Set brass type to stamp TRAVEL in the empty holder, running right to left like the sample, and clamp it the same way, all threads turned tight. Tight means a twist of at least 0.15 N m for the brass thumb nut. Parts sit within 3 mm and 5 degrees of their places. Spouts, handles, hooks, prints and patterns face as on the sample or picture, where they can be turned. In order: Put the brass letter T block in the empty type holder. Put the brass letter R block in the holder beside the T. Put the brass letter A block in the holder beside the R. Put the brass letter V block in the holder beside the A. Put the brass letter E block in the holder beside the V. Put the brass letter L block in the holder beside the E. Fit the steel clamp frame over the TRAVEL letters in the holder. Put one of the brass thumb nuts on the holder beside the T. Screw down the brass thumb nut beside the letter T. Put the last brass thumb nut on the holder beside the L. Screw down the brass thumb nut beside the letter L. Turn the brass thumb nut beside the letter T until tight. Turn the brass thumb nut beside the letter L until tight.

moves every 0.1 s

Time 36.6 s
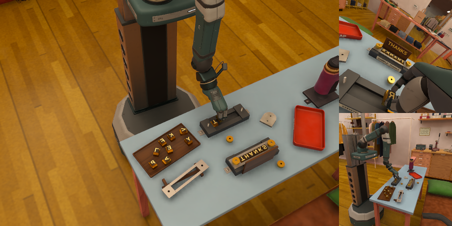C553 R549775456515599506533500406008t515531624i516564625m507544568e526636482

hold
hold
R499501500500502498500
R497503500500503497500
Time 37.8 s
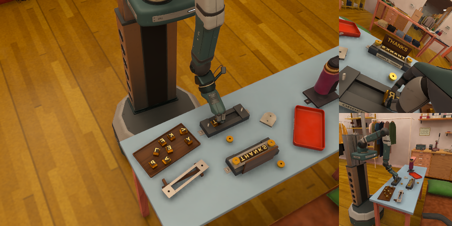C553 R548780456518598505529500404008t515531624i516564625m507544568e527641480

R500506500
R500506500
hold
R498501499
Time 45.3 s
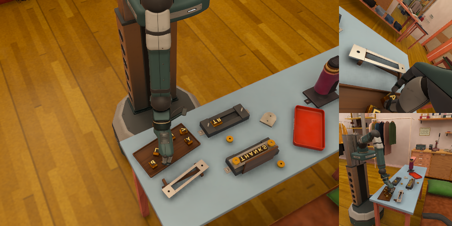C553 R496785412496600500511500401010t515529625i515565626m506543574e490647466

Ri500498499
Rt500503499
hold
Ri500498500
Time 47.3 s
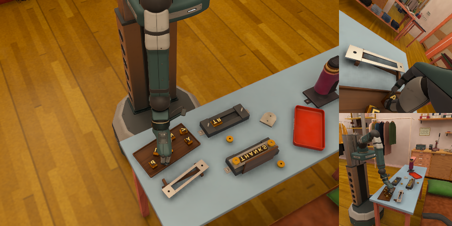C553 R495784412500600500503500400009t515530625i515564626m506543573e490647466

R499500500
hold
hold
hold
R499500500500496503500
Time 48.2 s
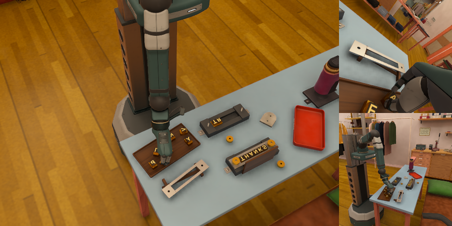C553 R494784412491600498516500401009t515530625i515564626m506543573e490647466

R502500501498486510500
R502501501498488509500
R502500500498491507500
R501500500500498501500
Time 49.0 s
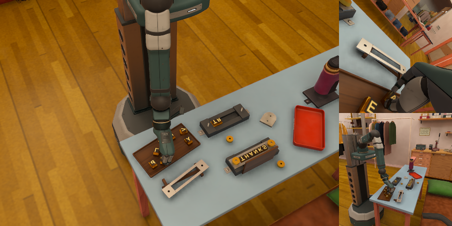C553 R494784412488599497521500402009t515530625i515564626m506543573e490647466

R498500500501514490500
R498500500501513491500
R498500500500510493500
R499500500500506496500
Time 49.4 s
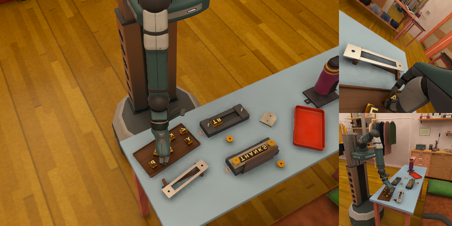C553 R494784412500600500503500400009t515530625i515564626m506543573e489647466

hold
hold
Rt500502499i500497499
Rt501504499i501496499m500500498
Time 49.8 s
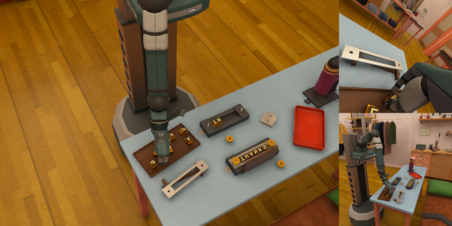C553 R494785412501600500501500400008t515530625i515564626m506543573e489648466

Rt501505499i501495499m500500497
hold
R500498500t500504499m500500498
R500489500m500500498
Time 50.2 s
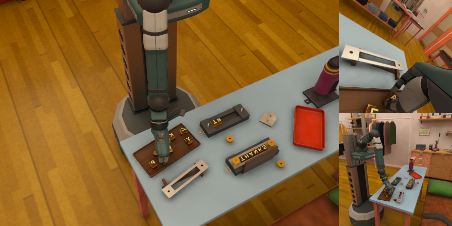C553 R494784412501600500501500400007t515531624i516563625m506543570e489647466

R502479501
R510471507500498500500
R520470515500496500500
R532480524500493500500
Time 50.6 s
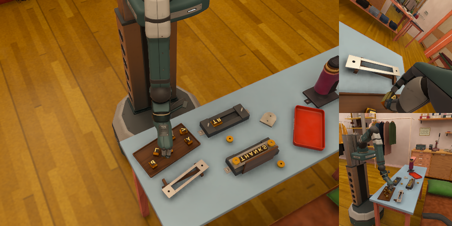C553 R498774415501600500504500400007t515531624i516563625m506543568e491637470

R541492531500490500500
R545499533500489500500
R546500533500489500500
R546500534501488500500t501505499
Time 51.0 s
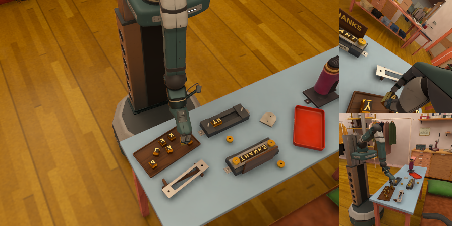C553 R515772429501600499519499402007t515531624i516563625m506543568e502633474

R546500534501488500500m500500499
R546500534500487500500
R547500534500487500500
R546500534500487500500
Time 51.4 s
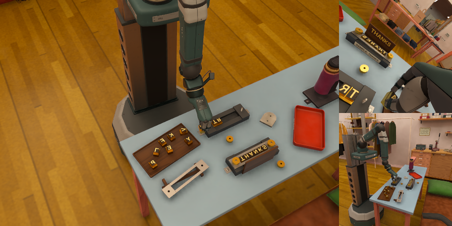C553 R533772443501600500537500407007t515531624i516563626m506543568e514632478

R545500533500487500500
R541500530500488500500
R535501526501490500500
R526505519501493500500
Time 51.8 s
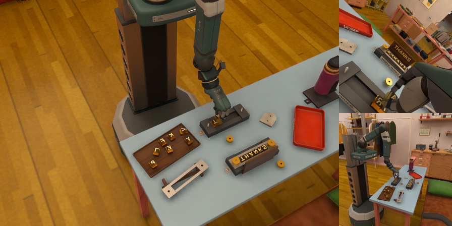C553 R549772455501600501552500415007t515531624i516563626m506543568e526632484

R517509513500495499500
R509507507
R503503503500499500500
hold
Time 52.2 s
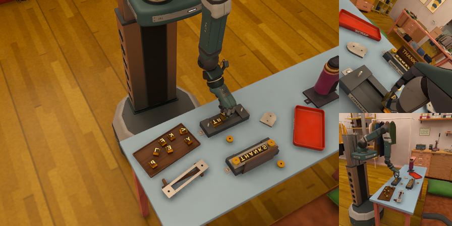C553 R553775458501600501556500417007t515531624i516563626m506543568e530635485

hold
hold
R502501501499498501500
R503502502499495502500
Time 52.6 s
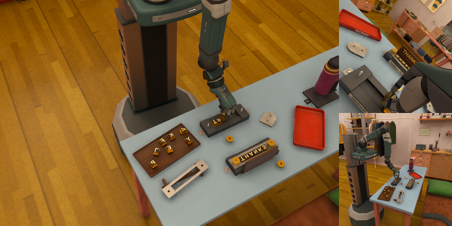C553 R554775459501600500557500418007t515531624i516563626m506543568e530635485

R503504502499495502500
R502505501
R501505501
R500505500
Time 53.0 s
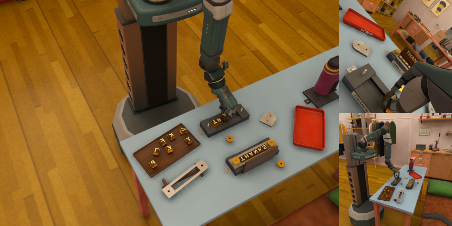C553 R554777459499600499560500420007t515531624i516563626m506543568e531637485

R500506500
R499506500
R499505500
R500505500
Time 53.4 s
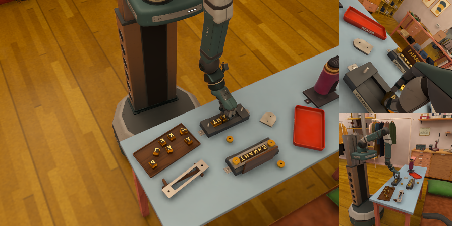C553 R554780459499600499560500420007t515531624i516563626m506543568e532639484

R501505501
R501505501
R500504500
R498502499
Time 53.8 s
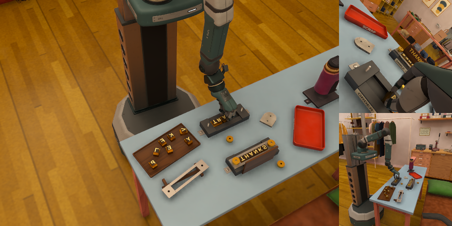C553 R555782459499600499561500420007t515531624i516563626m506543568e533641483

R496501498500501500500
hold
hold
R500500500
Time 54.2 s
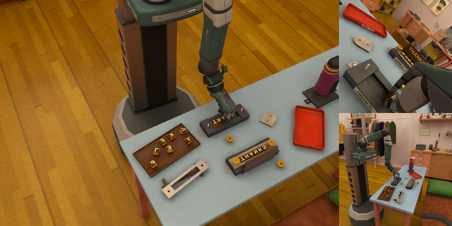C553 R554782459499600499560500420007t515531624i516563626m506543568e532642483

hold
hold
Rt501504499
R500499500t500501500i500499500
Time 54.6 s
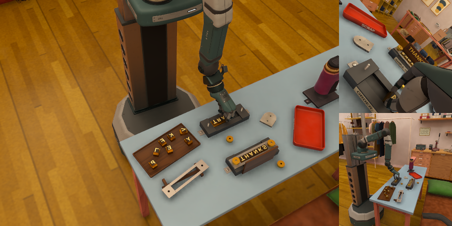C553 R554783459499600499560500420007t515531624i516563626m506543568e532642483

R500498500t500499500i500501500
R499496500t500497500i500503500
R498490500t500495500i500505500
R494485498500501500500t500496500
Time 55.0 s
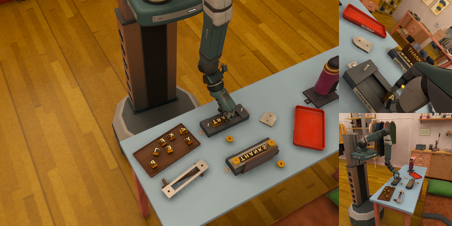C553 R553781459499600499560500420012t515528624i516566626m506543568e532640483

R480485495500505500500m500500502
R464490492500509500500m500499503
R454496488500511500500m500499504
R450500487499512501500m500499503
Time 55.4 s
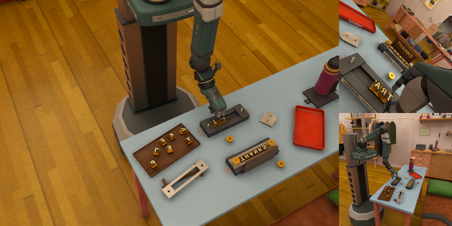C553 R541776456499600499551500414015t515526624i516569626m506542570e523635481

R450502487500512501500m500500502
R451502488500513501500m500501502
R455502489500512501500
R460502490500510501500m500501502
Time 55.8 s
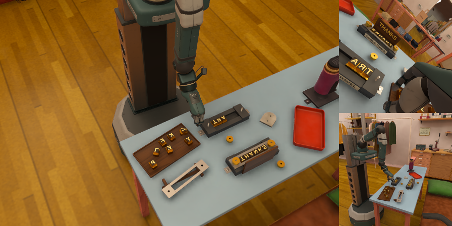C553 R522777451498600499535500406015t515525624i516569626m506543573e511636475

R467502492499508501500
R474501494499506501500
R485500496500504501500
R494500498
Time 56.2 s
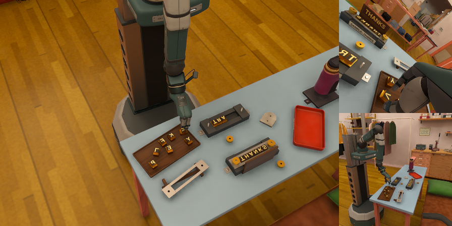C553 R512777448497600499526500403016t515525624i516569626m506543574e503637472

hold
hold
R501507495500500500500
R503514491
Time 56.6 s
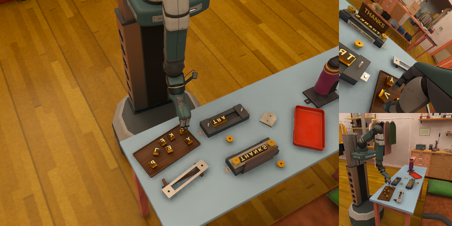C553 R512778447497600499526500403016t515525624i516569626m506543574e503638472

R503517492
R502515496
R500509499
hold
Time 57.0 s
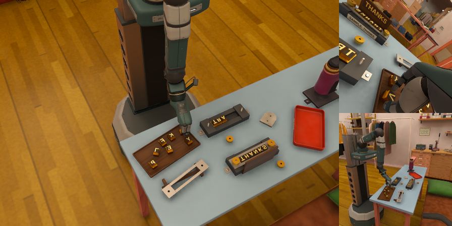C553 R512784445497600499526500403016t515525624i516569626m506543574e504643469

R500500500
hold
Rt500505500i500494500
Rt500502499i500497499
Rt500505500i500495500
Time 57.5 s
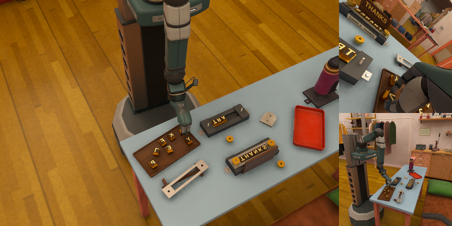C553 R512784445497600499526500403011t515528624i516565625m506543574e504644469

Rt500501500i500498500
Rt500502500
Ri500498499
R500500500500499501500i500499500
R501500500499495503500
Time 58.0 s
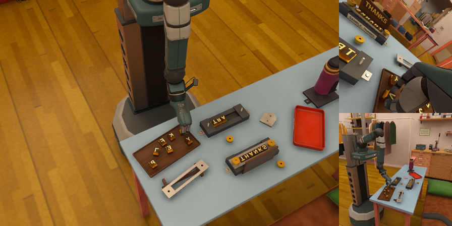C553 R512784445496600499526500404008t515530624i516563625m506543574e504643469

R502500501498490506500i500499500
R502500501497487508500t500501500m500500499
R502501501496485510500
R502501502495484510500i500498500
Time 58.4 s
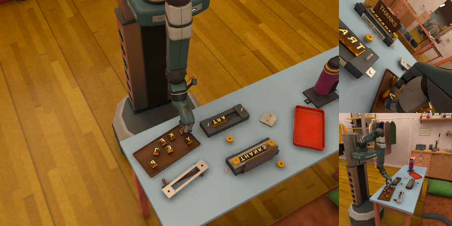C553 R513784445486599494542500409007t515530624i516562625m506543573e505644469

R502500502494484510500m500500499
R502500502494484510500
R501501502493485510500
R501501502492485510500
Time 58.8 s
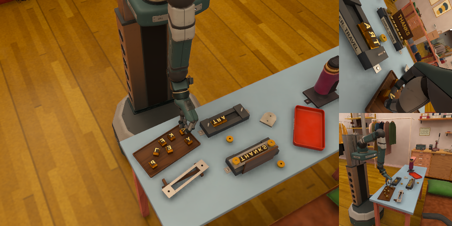C553 R513784445475595480562500421007t515530624i516562626m506543573e507646469

R501501502491485510500
R501501503491486510500
R501501503490487509500
R501502503489487509500
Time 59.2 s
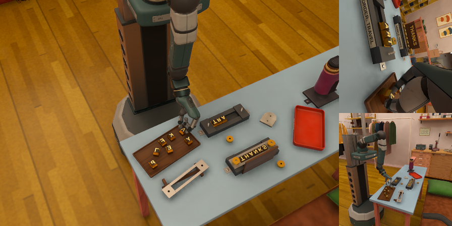C553 R513785446468587462577500436007t515530624i516562626m506543573e510650468

R500502503488488509500
R500502503488490508500
R500502502490492507500
R500501501494495504500
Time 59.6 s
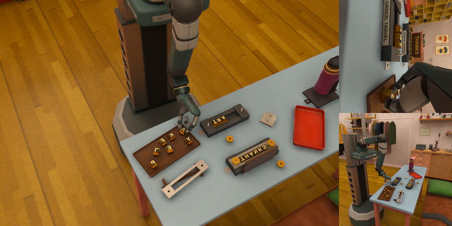C553 R513785446466575443585500448007t515530624i516562626m506543573e512657467

hold
hold
R500499499504503497500i500500499
R500497498508507494500t500501500i500500499
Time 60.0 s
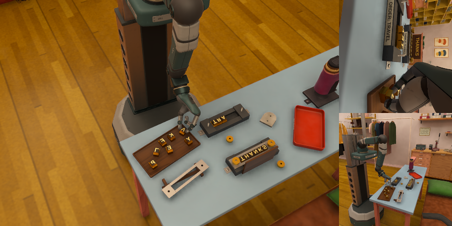C553 R513785446466575443585500448007t515530624i516562626m506543573e512657467

R499495497513511491500t500499500i500501500
R499494496515515489500t500496500i500503501
R499494496515518487500t500494500i500505501
R499494496514520486500t500496500i500506500m500500501
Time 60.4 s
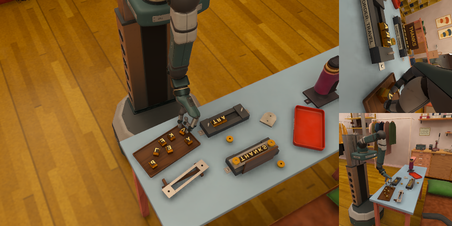C553 R513783445469589466573499432012t515527624i516565626m506543573e509647469

R498495496513521485500
R498496497512522485500i499503499
R498497498510523485500i499501500m500500501
R497498498508523485500
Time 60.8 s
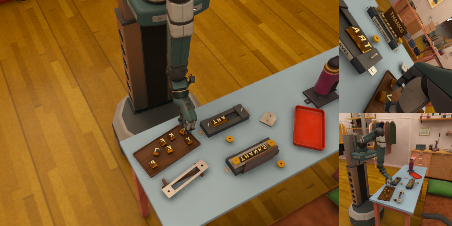C553 R513782445483598490548500412016t515525624i515569625m506543574e506642471

R497499498506523485500
R497499498505524484500
R497499499503524484500
R496500500502523484500
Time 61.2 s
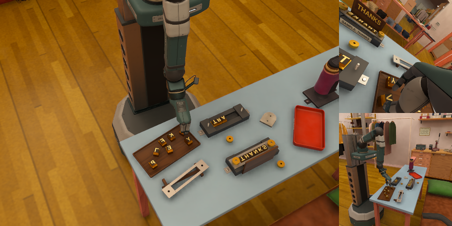C553 R513782445504600500516500401016t515525624i515569626m507543574e503641470

R496501501501523484500
R496502501499523483500
R496502501497523482500
R497503502496522482500
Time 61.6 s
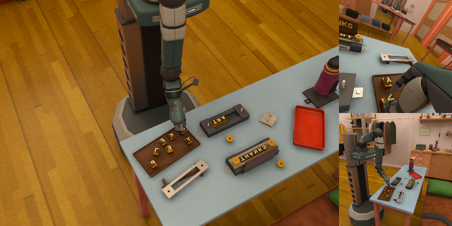C553 R512782445528596495482500402016t515525624i515569626m507543574e501645468

R497504502495521481500
R497505503493520481500
R497505503491518481500
R497506503490516482500
